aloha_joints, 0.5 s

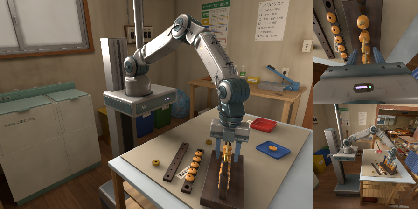R joints -2 59 -26 74 28 53 38, 674 -135 110, 0 0 -100, 92 39 0, 46. Torso joints 599. Base. Camera 901 -669 489, -68 66 -33, 70 71 -4
[-0.040, 1.028, -0.454, 1.293, 0.486, 0.929, 0.661, 0.42, 0.599, 0.000, 0.000, 0.000]

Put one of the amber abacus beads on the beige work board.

[-0.034, 1.036, -0.444, 1.296, 0.492, 0.915, 0.655, 0.42, 0.599, 0.000, 0.000, 0.000]
